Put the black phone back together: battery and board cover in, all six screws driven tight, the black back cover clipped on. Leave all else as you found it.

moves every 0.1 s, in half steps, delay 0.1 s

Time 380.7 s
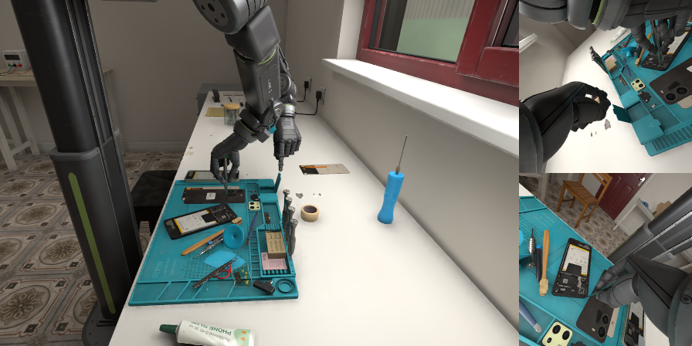C527 R480585413503600497401502483003t512531604i520547606m505548605r492534552l482534547e489486374 L515582437495600500481499598000t528435579i524411604m505467554r492468549l482469546e485488505

R492500497500434500500e515496543
R492500497500434500500
R494502497498440500500
R496502499498448500500
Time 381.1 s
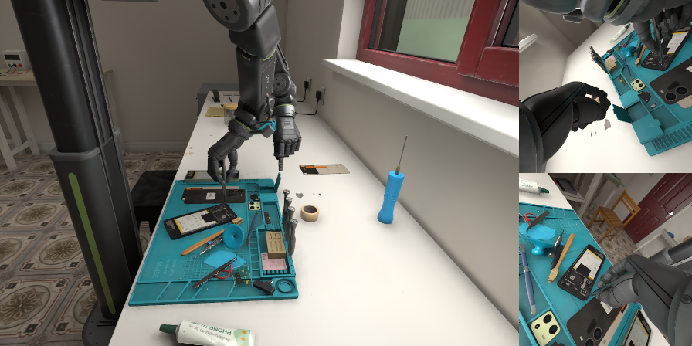C527 R479585412503600498414502449003t512531604i520547606m505548605r492534552l482534547e491486380 L515582437494600500481499598000t528435579i524411604m505467554r492468549l482469546e485488505

R498502500498466500500
R498500500500482500500
hold
hold
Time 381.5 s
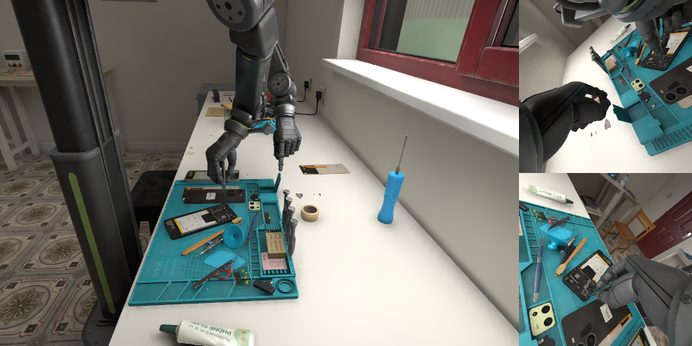C527 R479586412504600498423502437003t512531604i520547606m505548605r492534552l482534547e492486383 L515582437494600500481499598000t528435579i524411604m505467554r492468549l482469546e485488505

hold
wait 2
R504498511
R511498518
R515504521
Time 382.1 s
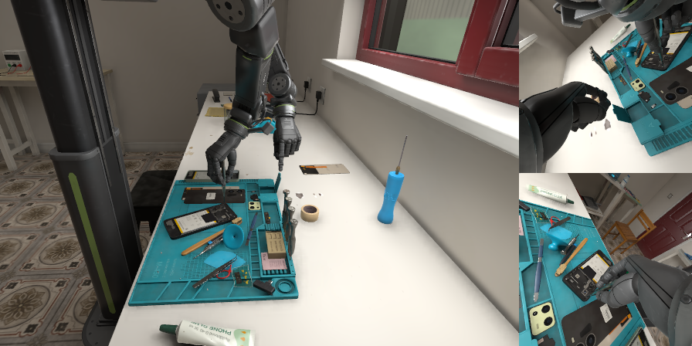C527 R479586413504600498423502437003t512531604i520547606m505548605r492534552l482534547e492486384 L515582437494600500481499598000t528435579i524411604m505467554r492468549l482469546e485488505

R513510518
R506514511
R501512506500500498500
R500508502
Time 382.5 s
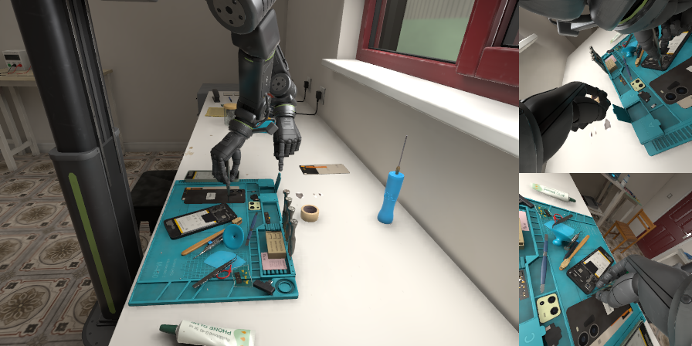C527 R481587415503600498423501437003t512531604i520547606m505548605r492534552l482534547e491488386 L515582437494600500481499598000t528435579i524411604m505467554r492468549l482469546e485488505

R498506500
R500504500
R500502500
R502500500
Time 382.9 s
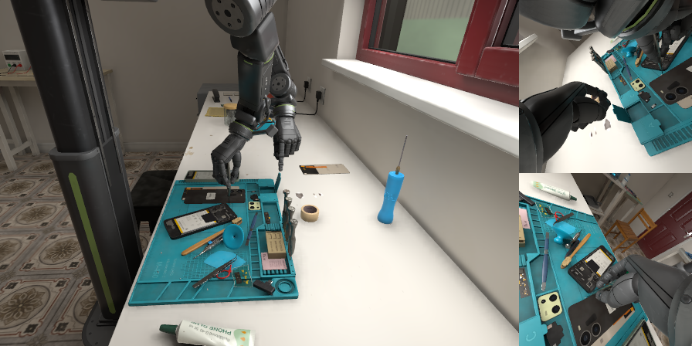C527 R482588415504600498423502437003t512531604i520547606m505548605r492534552l482534547e491488387 L515582437494600500481499598000t528435579i524411604m505467554r492468549l482469546e485488505

R502498500
hold
hold
R500496500
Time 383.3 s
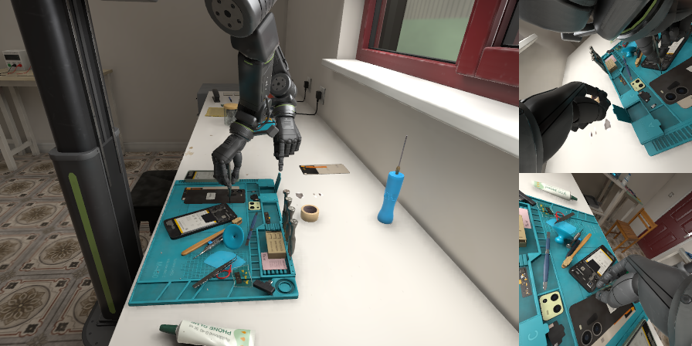C527 R482588415504600498423502437003t512531604i520547606m505548605r492534552l482534547e491488387 L515582437494600500481499598000t528435579i524411604m505467554r492468549l482469546e485488505

R498494500
R498490500
R498486502
R498486502
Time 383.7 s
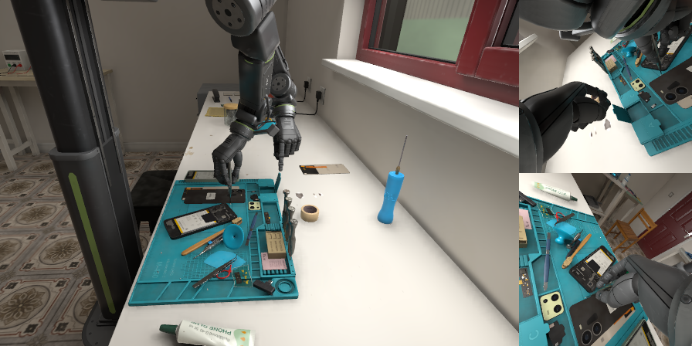C527 R482587415504600498423502437003t512531604i520547606m505548605r492534552l482534547e491487386 L515582437494600500481499598000t528435579i524411604m505467554r492468549l482469546e485488505

R498486502
R498490500
hold
hold
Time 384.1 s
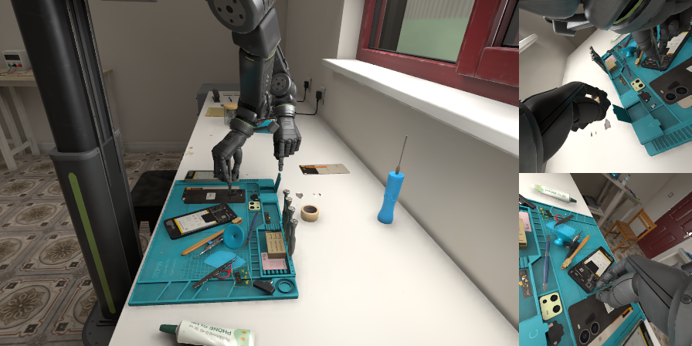C527 R482586415504600498423502437003t512531604i520547606m505548605r492534552l482534547e492486385 L515582437494600500481499598000t528435579i524411604m505467554r492468549l482469546e485488505

hold
hold
hold
hold
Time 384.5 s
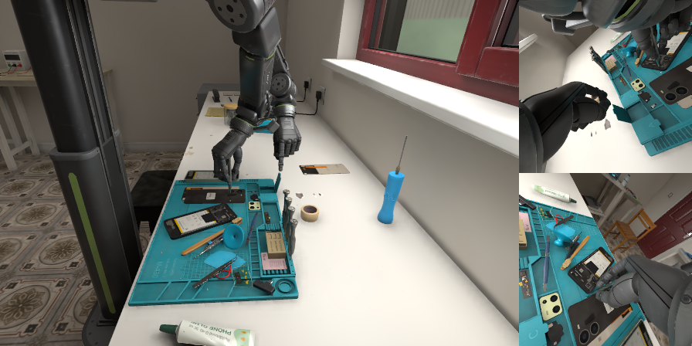C527 R482585415504600498423502437003t512531604i520547606m505548605r492534552l482534547e492486385 L515582437494600500481499598000t528435579i524411604m505467554r492468549l482469546e485488505

R491496494
R484494487500500498500
R478494482
R477498480
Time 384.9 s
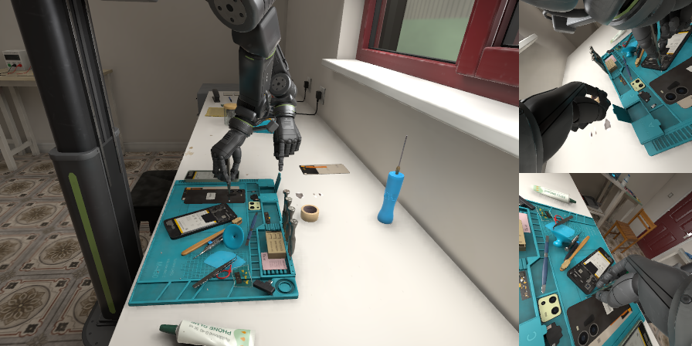C527 R481585414505600498423503437003t512531604i520547606m505548605r492534552l482534547e492486384 L515582437494600500481499598000t528435579i524411604m505467554r492468549l482469546e485488505

R482502485
R489504492
R494504497
hold
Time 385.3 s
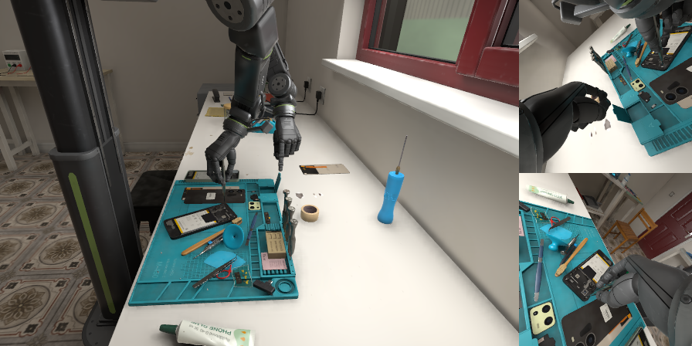C527 R478585412505600499423503437003t512531604i520547606m505548605r492534552l482534547e492486382 L515582437494600500481499598000t528435579i524411604m505467554r492468549l482469546e485488505

hold
hold
hold
hold
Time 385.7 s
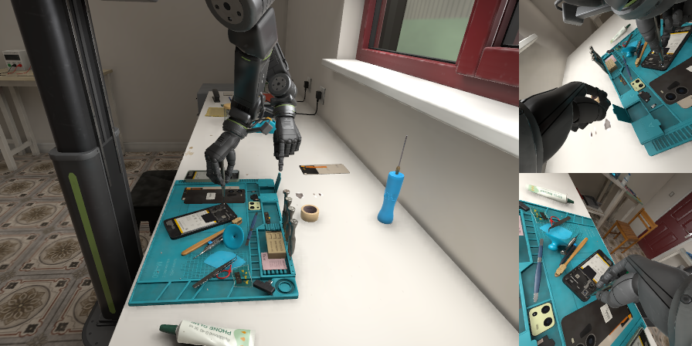C527 R478586412505600499423503437003t512531604i520547606m505548605r492534552l482534547e492486382 L515582437494600500481499598000t528435579i524411604m505467554r492468549l482469546e485488505

hold
hold
R500500502
R500502502
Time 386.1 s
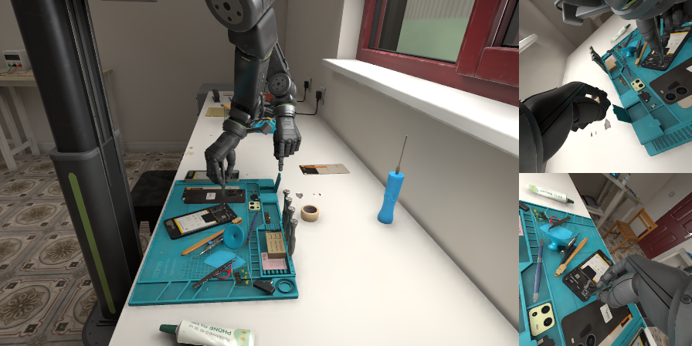C527 R478586412505600499423503437003t512531604i520547606m505548605r492534552l482534547e491486382 L515582437494600500481499598000t528435579i524411604m505467554r492468549l482469546e485488505

R498504502
R498504502
R498504500
hold
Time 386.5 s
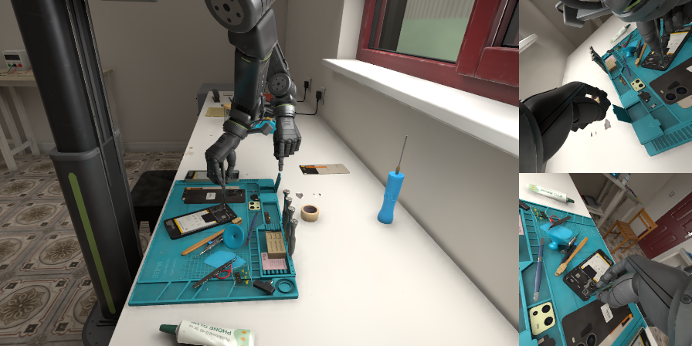C527 R479586412505600498423503437003t512531604i520547606m505548605r492534552l482534547e491487383 L515582437494600500481499598000t528435579i524411604m505467554r492468549l482469546e485488505

hold
hold
hold
hold
